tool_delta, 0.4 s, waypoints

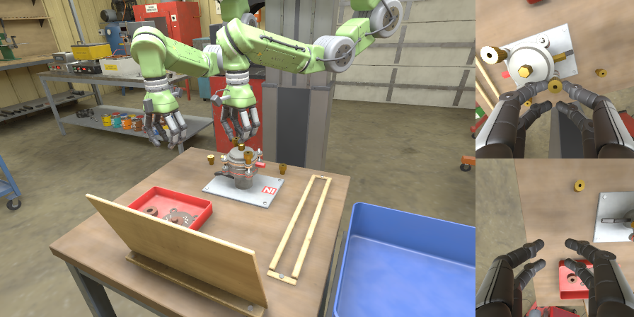R -219 305 700, 1 100 0, 89 -1 -46, 32, tips 18 -24 147, 18 24 147, -18 24 147, -18 -24 147. L -8 298 694, 0 100 0, -70 0 71, 18, tips 19 17 146, 18 -17 146, -18 -11 144, -18 10 144. Base. Camera 1251, -3 47 88, 100 5 0

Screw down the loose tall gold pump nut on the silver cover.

R500500500500500500499t500500500i500500500m500500500r500500500 L503491500500500563483t500476489i500533483m500524487r500476487 B500500500
